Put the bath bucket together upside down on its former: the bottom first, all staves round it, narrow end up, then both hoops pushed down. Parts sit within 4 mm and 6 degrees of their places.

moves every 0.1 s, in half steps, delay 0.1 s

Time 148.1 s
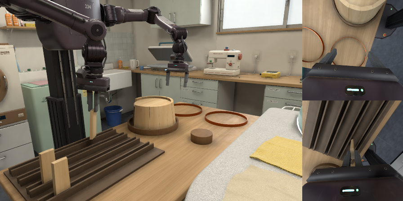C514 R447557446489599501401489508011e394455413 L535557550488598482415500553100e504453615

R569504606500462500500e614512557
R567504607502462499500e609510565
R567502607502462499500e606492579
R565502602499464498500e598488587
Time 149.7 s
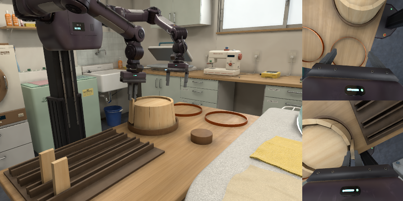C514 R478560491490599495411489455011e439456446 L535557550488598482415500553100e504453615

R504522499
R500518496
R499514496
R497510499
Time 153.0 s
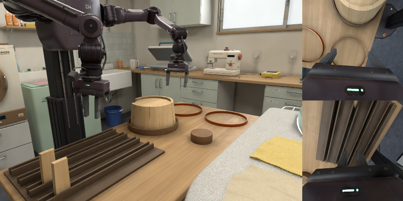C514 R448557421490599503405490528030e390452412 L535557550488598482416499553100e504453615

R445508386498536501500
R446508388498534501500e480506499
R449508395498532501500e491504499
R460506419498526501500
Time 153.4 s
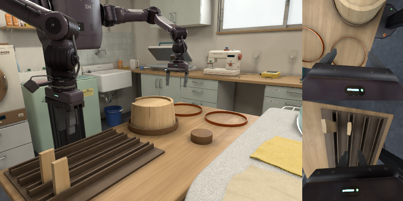C514 R436559395491599506416489553030e380454410 L535557550488598482415500553100e504453615

R472504444500518500500
R485500473499508498500
hold
R499498503498500501500
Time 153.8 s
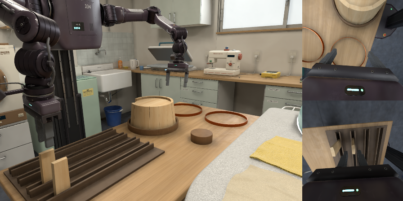C514 R430560382492599508424489564030e378455410 L535557550488598483416499553100e504453615

hold
R499502503
R496516506500502500500
R492530507
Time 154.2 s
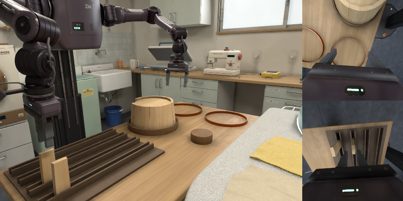C514 R430560382492599507424489564030e379455410 L535557550488598482415500553100e504453615

R493530505500502500500
R493524505
R495514504
R497506503
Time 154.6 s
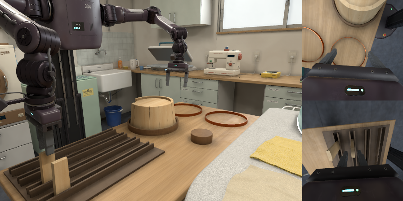C514 R429567383492599507425489566030e380458410 L535557550488598482416499553100e504453615

hold
hold
R498498501500500500470
R498500501
hold
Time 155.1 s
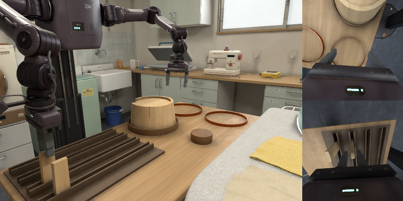C514 R429568383492599507425489566030e380458410 L535557550488598482416500553100e504453615

hold
hold
hold
hold
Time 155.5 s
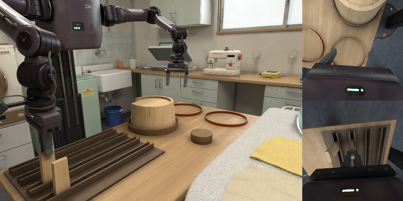C514 R429568383492599507425489566011e380458410 L535557550488598482416499553100e504453615

hold
hold
hold
R500498504
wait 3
R496468501
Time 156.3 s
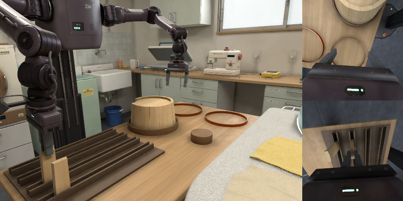C514 R429568383492599507425489566011e380458410 L535557550488598482416499553100e504453615

R500438506
R520434529500494500500
R537446557501488502500e518476502
R548470586501482502500e529480502
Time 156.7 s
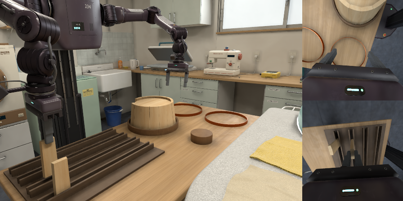C514 R431558386492599507424490564011e377454410 L535557550488598482416500553100e504453615

R550492607500478500500
R545504618500476500500
R542506621500476500500
R540504620502478499500e554502507
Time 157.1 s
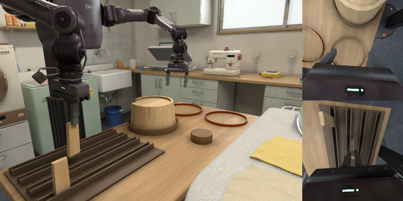C514 R441555408490599505415489551011e382452410 L535557550488598482415499553100e504453615

R540504620502478499500e562502510
R540504620500478500500e573506517
R542506619500478500500e582506524
R542504621502476499500
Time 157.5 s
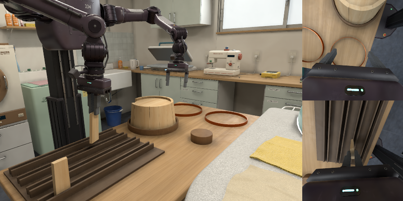C514 R451556434489599503407489536011e395453413 L535557550488598483416499553100e504453615

R540506620502476499500
R539504618499478498500
R539504618499478498500
R542504619502478499500e590510568
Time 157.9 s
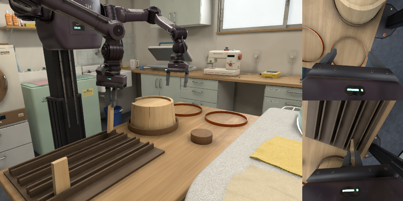C514 R461558461489599501402489519011e414455421 L535557550488598482416499553100e504452615

R541506617502478499500e590498579
R539504612500478500500e583494588
R535504602500480500500e570500587
R525502582501484497500e547504567
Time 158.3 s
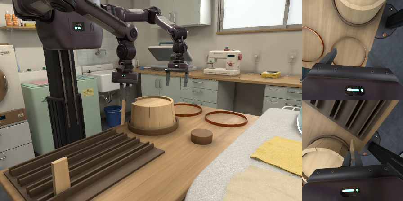C514 R470559487489599500401489502011e434456439 L535557550488598482416499553100e504453615

R516500558501488497500
R506500528
hold
hold
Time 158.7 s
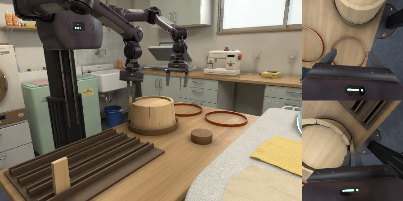C514 R475560501489599499401489493011e441457450 L535557550488598482415500553100e504453615

R497498499
hold
hold
R503502503498498501500
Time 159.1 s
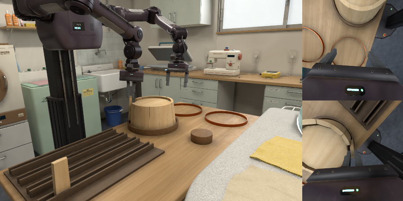C514 R475560501490599499401490493011e441457450 L535557550488598482416499554100e504453615

R508508503496498500500
R506518500
R503522497
R499520496
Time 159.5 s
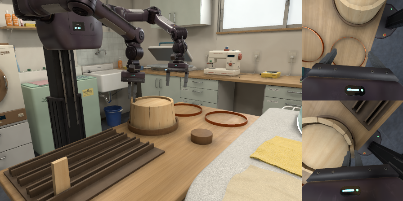C514 R477562501490599497401489492011e442458453 L535557550488598482415500553100e504453615

R498514494
R499508496
R498506501500500500510
R498502501500500500508
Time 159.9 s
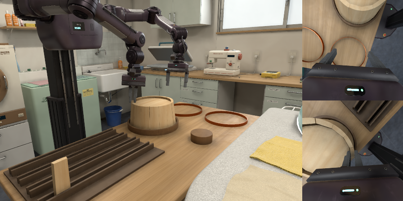C514 R477565500489599497401489492011e442460453 L535557550488598482416499553100e504453615

hold
hold
hold
hold
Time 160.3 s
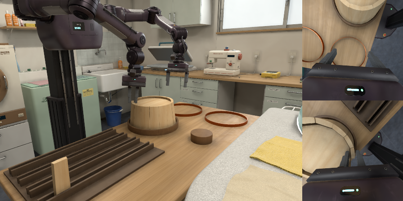C514 R477566500489599497401489492021e443460453 L535557550488598482415499553100e504453615

hold
hold
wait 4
R498472494
R496450484500502500511
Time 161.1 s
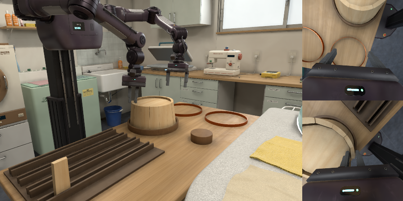C514 R477565500489599497401489492019e443460453 L535557550488598482415499553100e504453615

R485458444500510500500
R472478399500518500500
R467490376502522499500e439478414
R464494372502522499500
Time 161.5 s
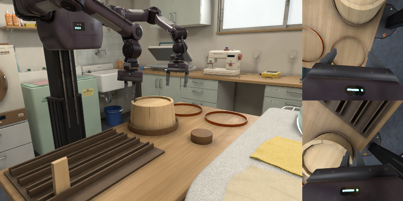C514 R474558485489599498401489502023e436455442 L535557550488598482415500553100e504453615

R465492376500520500500
R466492378501520502500
R466494378501522502500
R465496376500522500500
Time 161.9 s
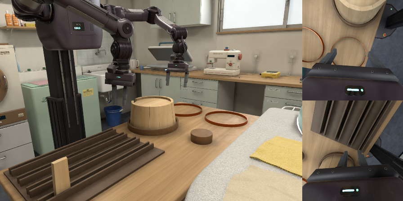C514 R467556457489599501402489518030e420451425 L535557550488598482416499553100e504453615

R465498374500522500500e437490464
R465500374500522500500e444490472
R465500374500522500500
R465502376500520500500
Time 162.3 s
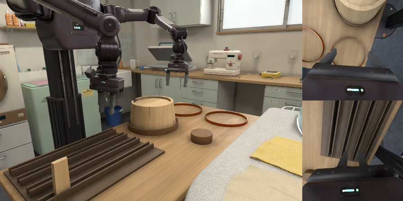C514 R460556432489599503406489532030e405450416 L535557550488598482415500553100e504452615

R465506376498520501500
R466508378498522501500
R465508376499522498500
R465506376499522498500
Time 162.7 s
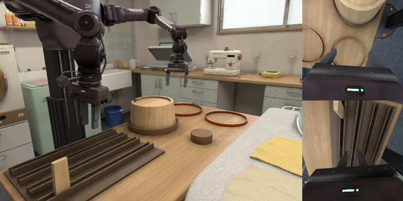C514 R452558401490599505414489549030e396451413 L535557550488598482415499553100e504452615

R467506380500520500500
R470508387500520500500
R477504412497516499500
R484500442497510499500
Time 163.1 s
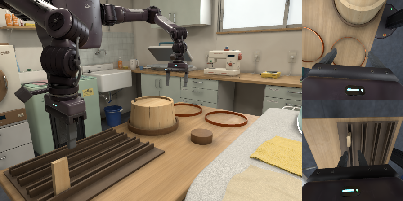C514 R445560375491599507422488562030e399456414 L535557550488598482416500553100e504452615

R489500472
hold
hold
hold
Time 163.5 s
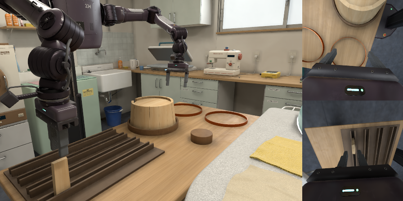C514 R444560370492599507424489564030e403459415 L535557550488598482416500553100e504452615

hold
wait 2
R498498505
hold
hold
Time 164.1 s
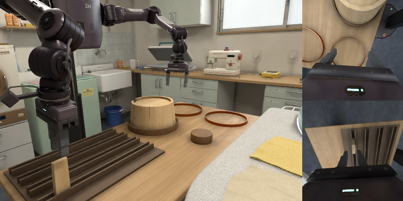C514 R444560370492599507424489564030e402459415 L535557550488598482416499553100e504452615

hold
R493516505
R490532506e508536505
R489532504
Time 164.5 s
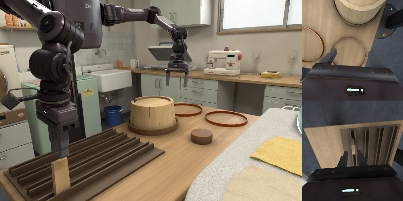C514 R444561370492599507424489564030e402460415 L535557550488598482416500553100e504452615

R489524504
R493514505
R493508505
hold
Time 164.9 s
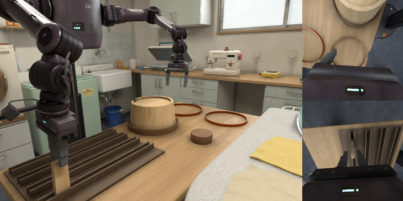C514 R443568370492599507424489564030e402465416 L535557550488598482416500553100e504453615

hold
R497498503500502500470
hold
hold
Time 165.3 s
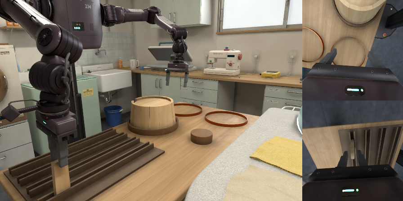C514 R443568371492599507425489565030e402465416 L535557550488598482415499553100e504453615

hold
hold
hold
hold
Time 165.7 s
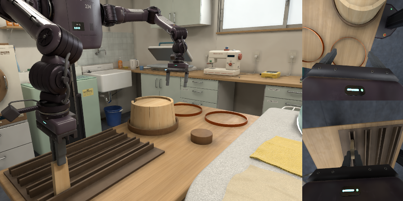C514 R443568371492599507425489565011e402465416 L535557550488598482416499553100e504453615

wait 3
R496468501
R498438507
R500436534502498499500
R506452566502494499500
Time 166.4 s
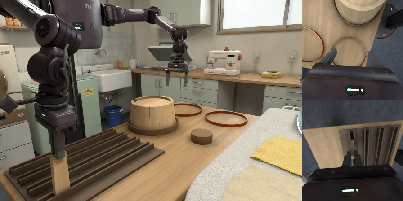C514 R443563370492599507425489565011e399461414 L535557550488598482416499553100e504453615

R512472594500492500500
R519490615500492500500e476484494
R521498622500490500500 Le504502494
R521500622502490499500e503498501 Le501510497
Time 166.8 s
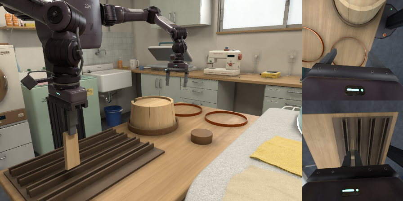C514 R446555390492599506421490561011e389454411 L535557550488598482415499553100e504452615

R519500621503490501500
R521496622502490499500
R520498623500492500500
R519498621500492500500
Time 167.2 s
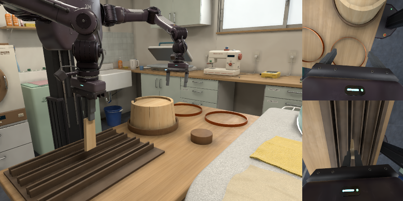C514 R451555417491599506417490554011e390454411 L535557550488598482415500553100e504453615

R519500621502490499500e553504514 Le503500492
R519500621502490499500e566492522 Le503500490
R519498621500490500500e576486531
R521498621500490500500e577498533
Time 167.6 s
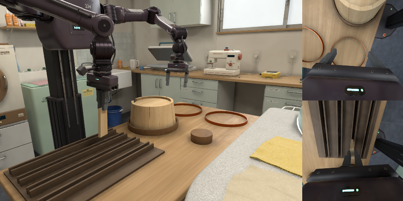C514 R456555444491599505413490549011e400454414 L535557550488598482416499553100e504453615

R519498621502490499500e575508538
R518498619502490499500
R520498619500492500500e584498558
R518500619500492500500e585494570
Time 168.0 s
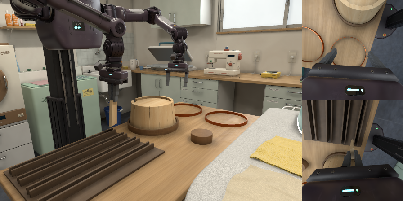C514 R461555471491599504410490542011e417455423 L535557550488598482415500553100e504453615

R519498621500490500500e579502577
R520498619502490499500e570512580 Le503498492
R529504609502492499500
R540512592502492499500
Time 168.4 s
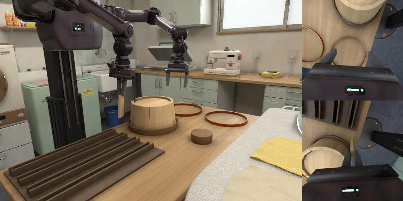C514 R466555498490599503407489535011e435455440 L535557550488598482415499553100e504453615

R541518551
R539516513499498498500
R522510496
hold
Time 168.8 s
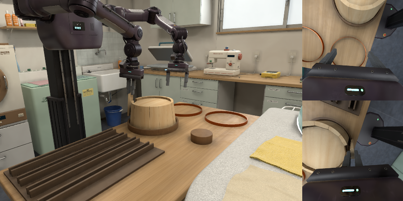C514 R475558511490599503406489532011e443459454 L535557551488598482415499553100e504453615

hold
R497498499
hold
R502504499
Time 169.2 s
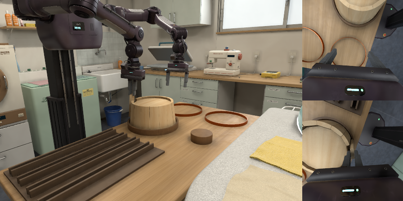C514 R476559510490599503406490532011e443459454 L535557550488598482416500554100e504453615

R505508496502498499500
R505510496
R502510495
R501512497
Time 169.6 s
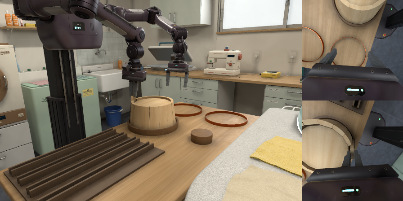C514 R478560510490599504405490531011e443460454 L535557550488598482415499553100e504453615

R499516498
R498516501500500500500
R498516501
R497512499
